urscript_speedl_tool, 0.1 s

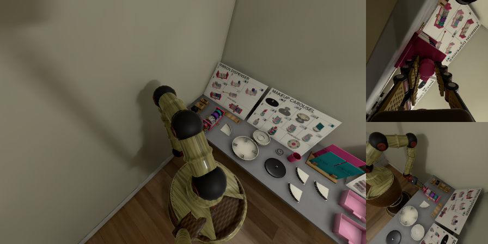R 164 878 550, 70 0 72, -43 -80 41, 28. Base. Camera 930, 0 83 55, 100 0 0

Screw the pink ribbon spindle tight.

speedl(in_tool([0.000, 0.000, 0.000, 0.04, 0.03, 1.91]), a=5)
rq_move(211)
set_base([0.000, 0.000, 0.00])
